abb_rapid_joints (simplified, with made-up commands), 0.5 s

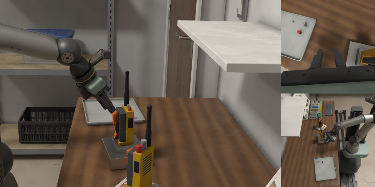R joints 87 -27 8 131 20 44 -29, 158 -324 106, 27 -50 -82, -87 -49 1, 29. Torso joints 237. Base. Camera -979 -330 527, 95 -8 -31, -7 -100 3
MoveAbsJ [87.2,-27.2,8.1,131.3,19.8,43.6,-28.6], v10, fine, tool0;
g_MoveTo 29.2;
Set_torso [236.8];
Set_base [0.0,0.0,0.0];

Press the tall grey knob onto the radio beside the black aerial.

MoveAbsJ [82.9,-3.7,19.9,114.9,10.7,46.7,-22.5], v300, fine, tool0;
Set_torso [235.8];
